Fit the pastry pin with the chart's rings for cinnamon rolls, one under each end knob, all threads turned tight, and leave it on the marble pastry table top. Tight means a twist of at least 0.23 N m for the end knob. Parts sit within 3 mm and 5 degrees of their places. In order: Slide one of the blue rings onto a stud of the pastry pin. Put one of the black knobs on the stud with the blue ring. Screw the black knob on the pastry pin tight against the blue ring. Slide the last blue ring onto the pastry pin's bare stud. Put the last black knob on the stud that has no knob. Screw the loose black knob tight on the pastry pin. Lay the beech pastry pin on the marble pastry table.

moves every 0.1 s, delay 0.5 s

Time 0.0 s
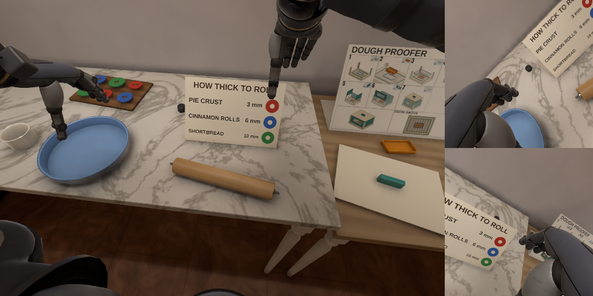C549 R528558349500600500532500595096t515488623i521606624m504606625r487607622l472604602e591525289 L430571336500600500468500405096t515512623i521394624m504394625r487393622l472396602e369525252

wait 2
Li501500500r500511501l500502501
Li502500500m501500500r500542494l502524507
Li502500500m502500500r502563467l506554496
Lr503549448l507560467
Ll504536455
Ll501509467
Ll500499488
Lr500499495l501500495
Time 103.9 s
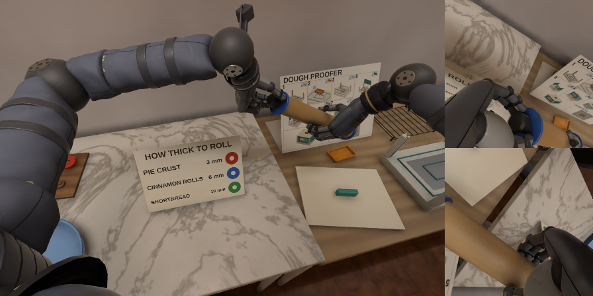C549 R571606369455549575472572436041t514518624i521574625m504574625r488575622l473573609e615566273 L532582362585551516553426459035t515478625i524428625m506427625r490457556l478459551e427555336

L499500499452471490500r500500502l500500502
L499500498453471490500r500500502
L499501498453471490500
L499500499452471490500r500501501
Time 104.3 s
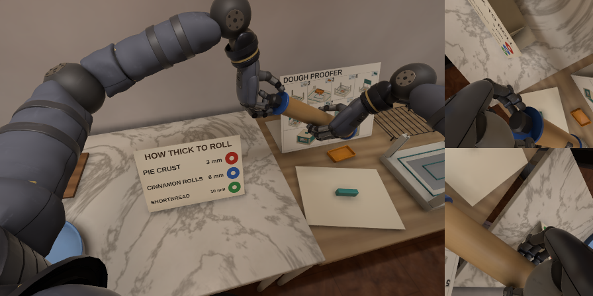C549 R571606369455549575472572436041t514518624i521574625m504574625r488575622l473573609e615566273 L532582362584552516542419540041t514481625i524426625m506424625r490459562l479461557e433557337

L499500499452471490500r500501501
L500500498453471490500
L500500498453471490500r500500501
L500499498452471490500
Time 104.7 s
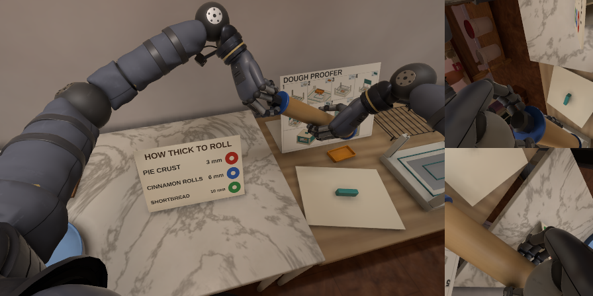C549 R571606369455549575472572436041t514518624i521574625m504574625r488575622l473573609e615566273 L532582362584551516497474597042t514481625i523425625m506424625r490459565l478461559e432569334

L500499497452471490500
L500499497453471490500
L500499497453471490500
L500499497453471491500
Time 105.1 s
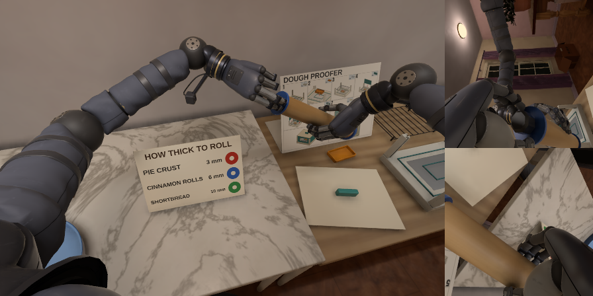C549 R571606369455549575472572436041t514518624i521574625m504574625r488575622l473573609e615566273 L532582362584552516462536585042t514481625i523425625m506424625r490460566l478461559e426579330

Rt500542484 L501498498452471491500
L501497499452470490500e489473507
L500498500452469490500
L499501500452470492500
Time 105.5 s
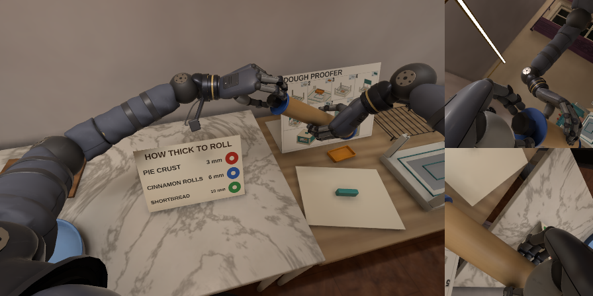C549 R571606369455549575472572436041t514518624i521574625m504574625r488575622l473573609e615566273 L532582362584551515446582519042t514481625i523425625m506424625r490460566l478461559e414588321

L500501500452471492500
L500500500453471492500e528499516
L500499501453470492500
L500499501452470492500e539497518
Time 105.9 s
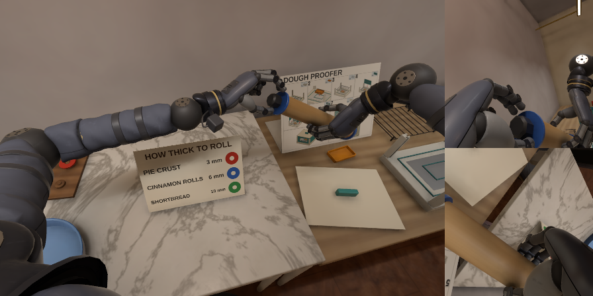C549 R571606369455549575472572436041t515518624i521574625m504574625r488575622l473573609e615566273 L532581361585551515467573440042t514481625i523425625m506424625r490460566l478461559e406582320

L501498500453472491500t501495500i500504500m500504500
L501498500461476493500t501494500m500505500
L500498500471482495500t500494500i500505500m500505500
L500498500484490497500t500495500i500505500m500505500e513497504
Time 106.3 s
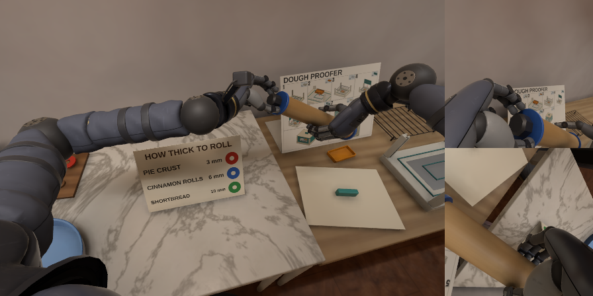C549 R571606369455549575472572436041t515518624i521574625m504574625r488575622l473573609e615566273 L532582361585551515509514401042t514481625i523425625m506424625r490460566l478461559e413579325

L500499500496498500500i500505500m500504500
L499499500510506502500t501492498i500503499m500503499r500500499
L499499500521513504500t502482495i499506498m499507497r500500497l501500498
L499500499534520506500t501480494i499507498m499509497
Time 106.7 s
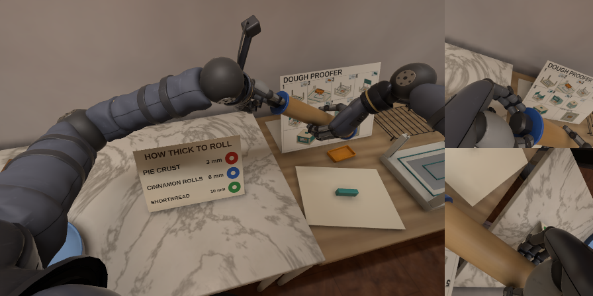C549 R571606369455549575472572436041t515518624i521574625m504574625r488575622l473573609e615565273 L532582361585551516543453422033t515477625i523428625m506429625r490460566l478461559e428579331

L499499499543526508500t500484495i499506498r500500497l501500497e465501488
L499499498547529509500t499486496r500500497
L499499498549529509500i500507499r500500497l500500498e463499484
L499500498549529509500i500506499r500500497l500500498
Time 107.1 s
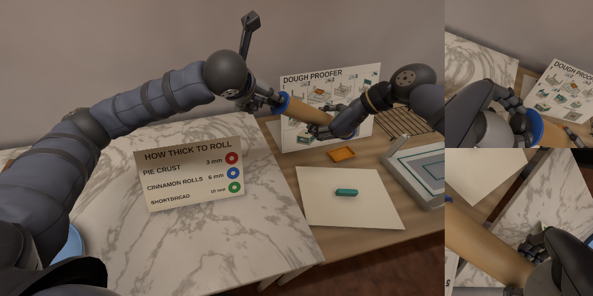C549 R571606369455549575472572436041t515518624i521574625m504574625r488575622l473573609e615566273 L532582362584551515540458418025t516472624i523433625m506431625r490460565l479461559e428579331

L499500499548530509500t499487496r500500497l500499498
L499500499548530509500t498488497i499504499m501507498l500499498
L499500499549530508500t498490497i499503499m501506498r500499498l500499498
L499501500549529509500t498491497l500499498
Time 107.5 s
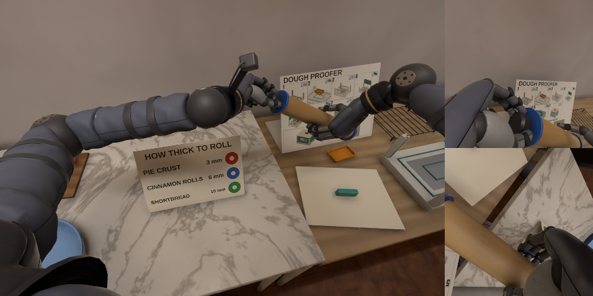C549 R571606369455549575472572436041t515518624i520574625m504574625r487575622l473573609e615566273 L532582362584552515509515402024t516471624i523434624m505431625r490460562l479460556e417579327

L499502501548529509500t498492498i500502500m500505499r499499498
L499501501548529509500m500505498l500499499
L499500501548529509500t499489497i500503499m500506498r500499499
L500499501548530509500r500498499
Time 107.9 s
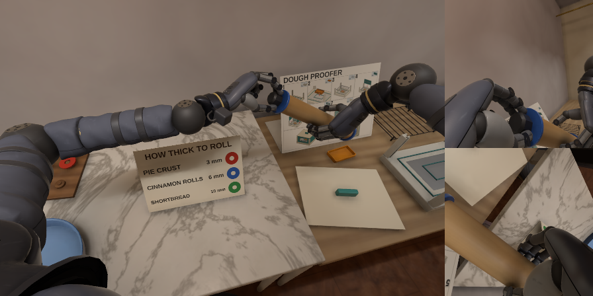C549 R571606369455549575472572436041t515518624i520574625m504574625r487575622l473573609e615566273 L532582361584551515466573440024t516472624i523434625m506431625r490460559l479459553e406580321

L500498501548530509500t499490497i499502499
L500498500548529509500
L500498500548529510500t499489498i499503500m500507498
L500498500548529510500
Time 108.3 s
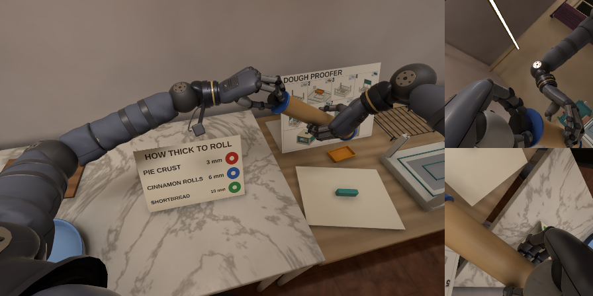C549 R571606369456549575472572436041t515518624i520574625m504574625r487575622l473573609e615566273 L532583361584551516446582519025t515473624i524434625m506431625r490459556l478458551e411589319

L500498500547529510500t499490498m500506498
L500498500547529510500i500503499
L500498500548529510500t498491497i500502499m500505498
L500498499548530509500t498496499i500500499m500503499
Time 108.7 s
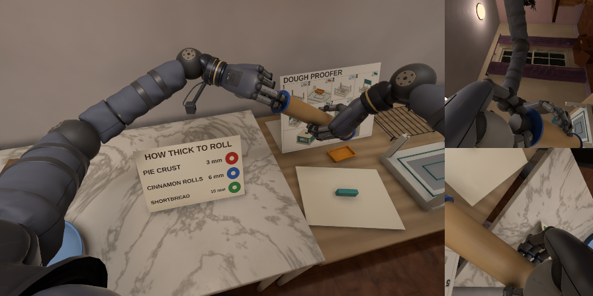C549 R571606369455549575472572436041t515518624i520574625m504574625r487575622l473573609e615566273 L532583361585551516462536585025t515472624i523434625m506431625r490457556l478458551e423583327

L500498499547529509500r500500501l501501501
L500498499547529510500t499494499i500502500m500506499
L500499499548529510500t499489497i499504500m500508498
L500499499548529509500t499487496i499505499m500508497
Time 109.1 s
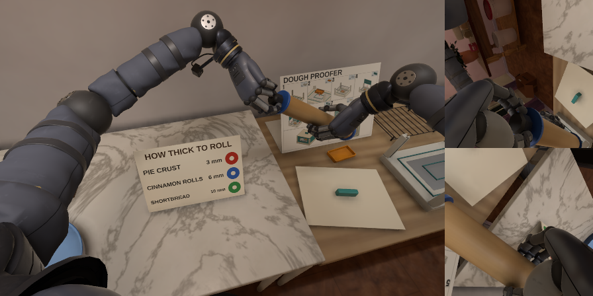C549 R571606369455549575472572436041t515518624i520574625m504574625r487575622l473573609e615566273 L532582362584551516503466594025t515472624i523434625m506431625r490457556l478458551e432570334

L500499499548529509500t499488497m500508497r500500499l500499499
L500499499548529509500t499490498i500503499m500507498
L499499498546527509500t499493499i500502500m500505499
L499499498539523507500t500497499i500501500m500502499l500501500
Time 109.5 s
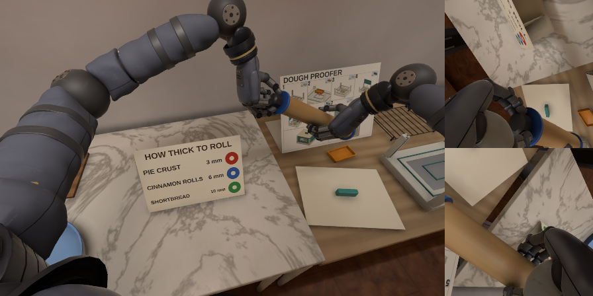C549 R571606369455549575472572436041t515518624i520574625m504574625r488575622l473573609e615566273 L532582362584551515542419540025t515473624i524434625m506431625r490457557l479459552e434560336

L500499499529517505500t500501500i500499500m500499500r500500501l500501501
L500499500515509503500t500502500i500498500m500498500
Lt500503500i500496500m500497500
Rt501542484l499497500 Lt500504500i500496500m500496500
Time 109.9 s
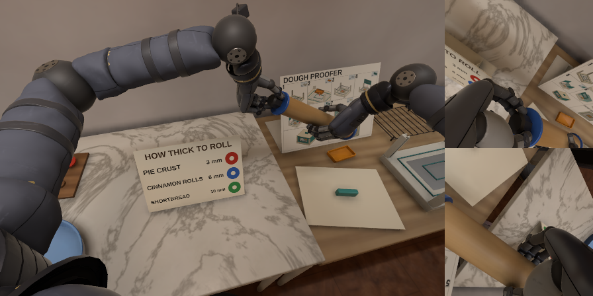C549 R571606369455549575472572436041t515518624i521574625m504574625r488575622l473573609e615566273 L532582362584551515553425459024t515472624i524434625m506431625r490457556l478458551e430556336

L500500499t500506500i500494500m500496500r500501504l500500502
Lt500505500l501503503
Li500497500l501502505
L499499499498499499500r500500502
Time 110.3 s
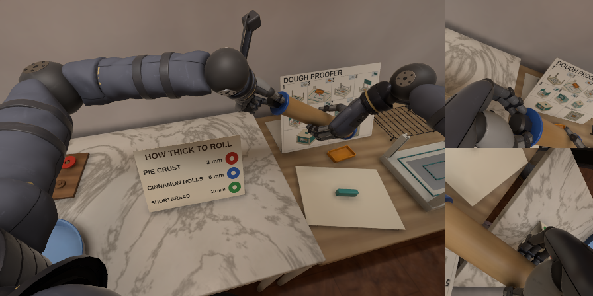C549 R571606369455549575473572436041t515518624i521574625m504574625r488575622l473573609e616566273 L532582362584551515545449426028t515474625i524433625m506429625r490457557l478459552e425556335

L499500499489494498500t500501500i500499500r500500502l500499503
Rr500494499l501496500 L499501500478487495500r500500502l500500502
L499501500466479493500r500500502l500500502
L498501500456473491500r500500502
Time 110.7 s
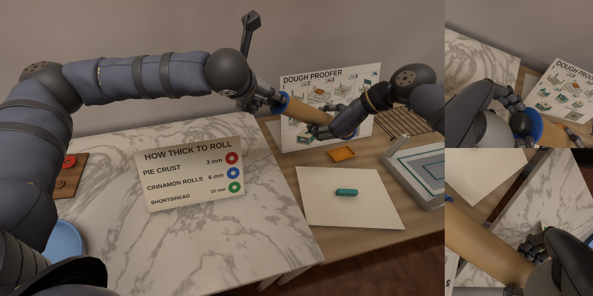C549 R571606369455549575472572436041t515518624i521574625m504574625r488575622l472573609e615566273 L532582362584551516545449427040t515480624i524426625m506425625r490458561l479461555e425556335

L499500500452472491500
L499500500451472491500r500501501
L499500499452471490500
L499500499452471490500r500501501
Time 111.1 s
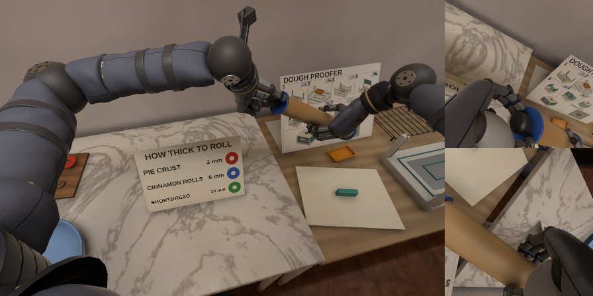C549 R571606369455549575472572436041t515518624i521574625m504574625r487575622l472573609e615566273 L532582362585551515550432447041t515481624i524425625m506425625r490458563l478461559e426556335

L499500499452472491500
L500500499451472491500
L500501498452471490500
L499501498452471490500
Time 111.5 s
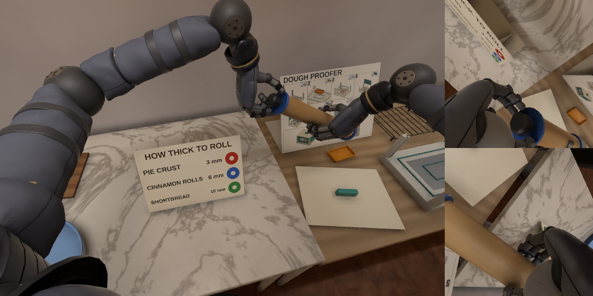C549 R571606369455549575472572436041t515518624i521574625m504574625r487575622l473573609e615566273 L532582362585550516543417536041t515481624i524425625m506425625r490459565l478461559e433560336

L499500498452471490500
L499499499452471490500
L500500498452472490500
L499500498452471490500e473527480
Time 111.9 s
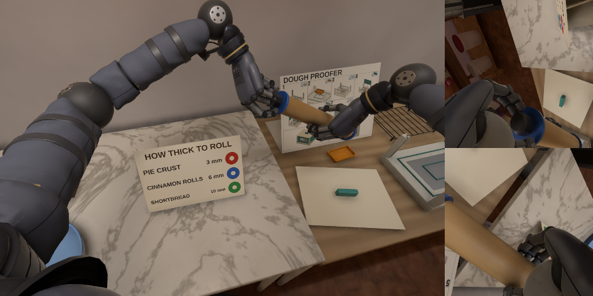C549 R571606369455549575472572436041t515518624i521574625m504574625r487575622l473573610e615566273 L532583362585551515511455589041t515481624i524425625m506425625r490460566l478461559e434566335

L500499498452471491500
L500499497452471491500
L500499497452471490500
L500499497452471490500
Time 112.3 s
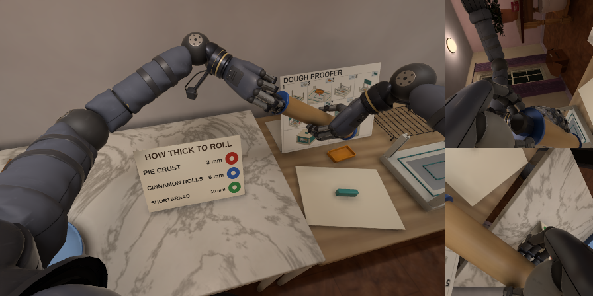C549 R571606369455549575472572436041t515518624i521574625m504574625r487575622l473573610e615566273 L532583362585551516468526591041t515481624i524425625m506425625r490460566l478461559e428579330

L501499498452471490500
L501498498452471490500
L500497499452470490500
L499498501452470491500
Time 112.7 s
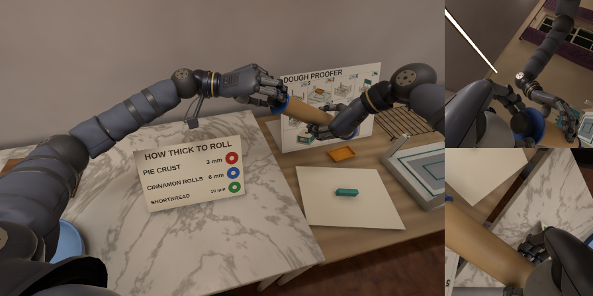C549 R571606369455549575472572436041t515518624i521574625m504574625r487575622l473573610e615565273 L532582362585551515447579532041t515481624i524425625m506425625r490460566l478461559e416588322

L499501501452471492500
L500501500451471492500
L501500500451471492500
L501499500452471492500e536500517
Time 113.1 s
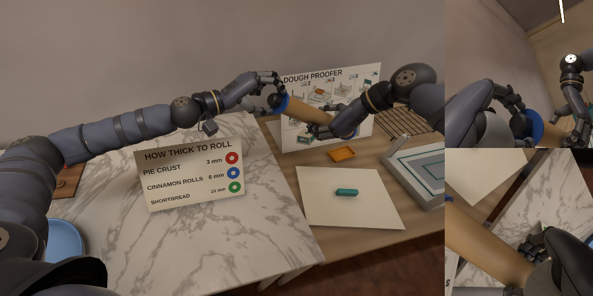C549 R571606369455549575472572436041t515518624i521574625m504574625r487575622l473573610e615565273 L532582361586550514463579451041t515481624i524425625m506425625r490460566l478461559e407585318

L500499500452471492500
L500498501453472492500t500495500i500503500m500505500e539496515
L500498500460476493500i500504500
L500497500470482495500t500495500i500504500m500505500
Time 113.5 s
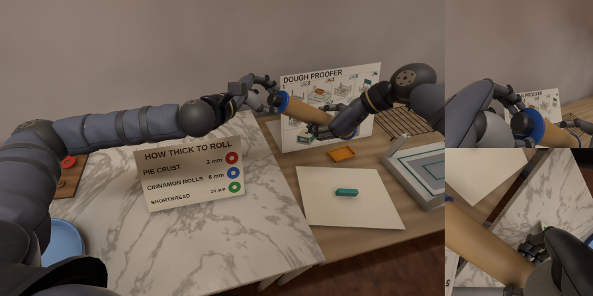C549 R571606369455549575472572436041t515518624i521574625m504574625r487575622l473573610e615566273 L532582361585550515503524403041t515481624i524425625m506425625r490460566l478461559e411579324

L500499500484491497500t500495500i500504500m500505500
L500499500497498499500i500504500
L499499500510506502500t500500499i500501501m500501500
L500499499522513504500t501489497i499503499m500506498r500500499l501500499
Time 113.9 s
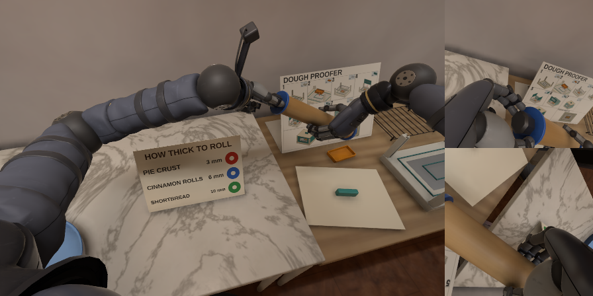C549 R571606369455549575472572436041t515518624i521574625m504574625r487575622l473573610e615565273 L532582361585550515540456419037t515479625i524427625m506428626r490460566l478461559e426579330

L500500499535520506500t502478493i499509497m500511495r500500497l501500497e473499493
L499500499544526508500t501476493i499510497m499512495
L499499499549529509500t500481495i499507498m499510496r500500497l501500497
L499499498550530509500t500480494i499508498m500511496r500500497e462501483
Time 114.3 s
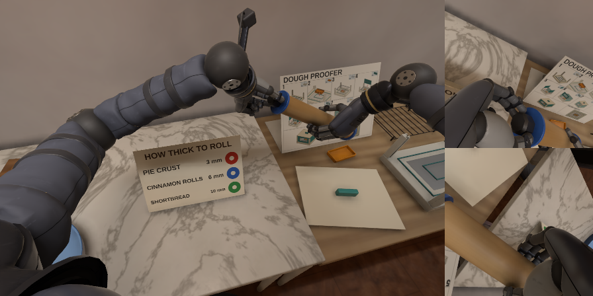C549 R571606369455549575472572436041t515518624i521574625m504574625r487575622l473573609e615566273 L532582362585550515547442434029t515475625i524431625m506432626r490460566l478461559e432579331

L499500498550530509500t500482494i499507498l500500498
L499500499551529509500t499484495i499506498m500510496r500500497l500500498
L499500499551529509500t499485496i499505499m500509497l500500498
L499500499550530509500t499486496r499499497l500499498
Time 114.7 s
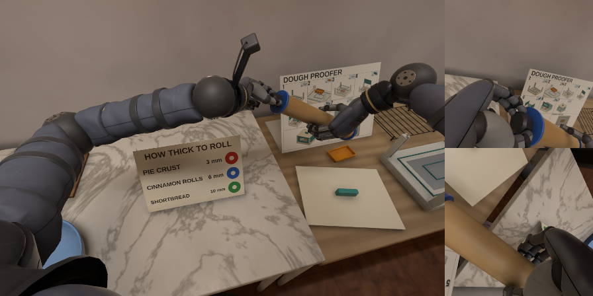C549 R571606369455549575472572436041t515518624i520574625m504574625r487575622l472572610e615566273 L532582362585550515523490403024t516472624i524433625m506432625r490460563l479461557e422579329

L499501499550530509500l500499498
L499502500550530509500t499487497
L499502501549529509500i500505499m499508497r500499499l500499499
L499501501549529509500t498488497i500504499
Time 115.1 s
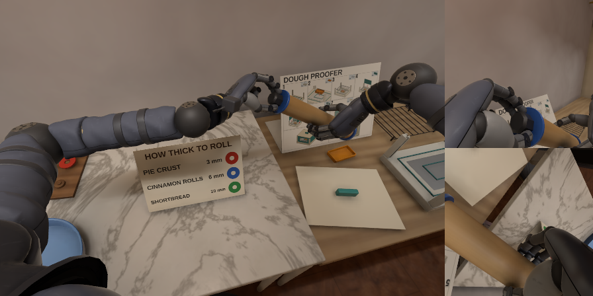C549 R571606369455549575472572436041t515518624i520574625m504574625r487575622l473572610e615565273 L532582361585550516479559422024t516472624i523433624m506432625r491460560l479461554e408580322

L500500500549530509500r500499499l500499499
L500499499550530509500t499489497i499503499m500507497r500499499
L500498499550530510500t499490497r500499499
L500498499549530510500r500499499
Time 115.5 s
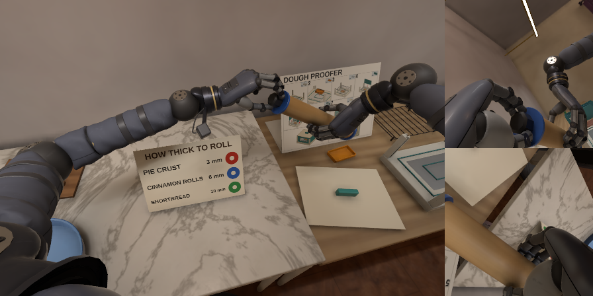C549 R571606369455549575472572436041t515518624i520574625m504574625r487575622l473572610e616566273 L532582361585551516449586497025t516472624i523433625m506432625r490459557l479460552e409589318

L500498499549530510500
L500499499549530510500t499489497
L500499499549530510500
L500499499549530510500
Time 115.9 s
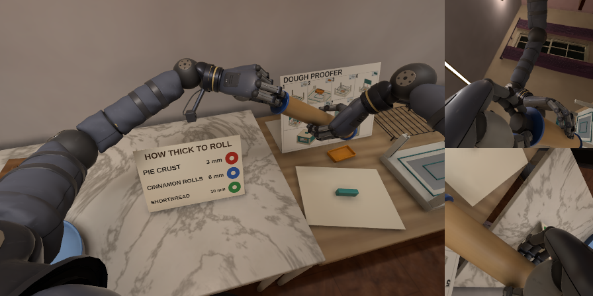C549 R571606369456549575472572436041t515518624i520574625m504574625r487575622l473572610e615565272 L532583362585550516455552573025t515472624i523433625m506432625r490458556l478458551e421587324

L499498499550529510500
L500498499550529509500t499488497i500504499m500508497
L500499499549529509500t499485496i500505499m500509497
L499499499549529510500t499483495m500510496
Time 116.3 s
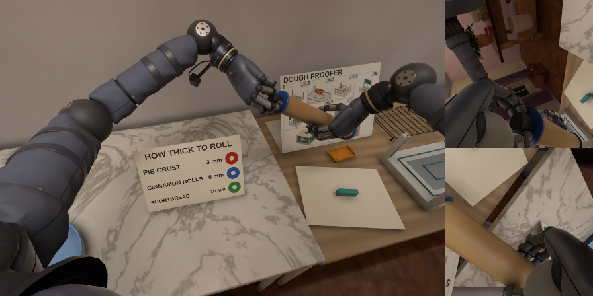C549 R571606369455549575473572436041t515518624i521574625m504574625r487575622l473573610e615565273 L532583362585550516493482598025t515472624i523433625m506432625r490457556l478458551e431574333

L499499499549529510500i499506499m500511496
L500499499549529510500
L500499499549529510500t500484495m500510496
L499499499548528509500t500488497i499504499m500508498
